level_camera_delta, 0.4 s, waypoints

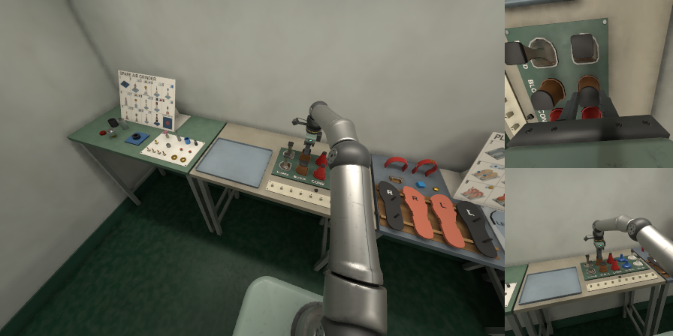R 278 634 686, 0 100 1, 34 -1 94, 38. Base. Camera 706, 0 75 66, 100 0 0

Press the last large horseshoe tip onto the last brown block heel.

R500501500499500500515 B500500500
